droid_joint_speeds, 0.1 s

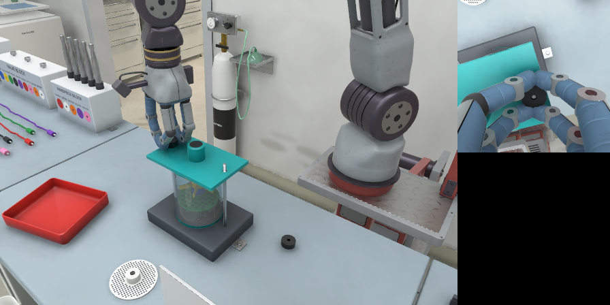R joints 31 12 108 -1 60 73, 706 -248 176, -1 -1 -100, -24 -97 1, 0, tips 19 -4 144, 18 7 146, -18 1 144, -18 -5 144. Torso joints 355. Base. Camera 1080 207 511, -65 -54 -53, -64 77 0

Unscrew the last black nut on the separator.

[0.02, 0.00, 0.00, 0.04, 0.00, -2.14, 1.00, 0.000, 0.000, 0.000, 0.000, 0.000, 0.000, 0.000, 0.000, 0.000, 0.000, 0.000, 0.000, 0.000, 0.000, 0.000, 0.00]
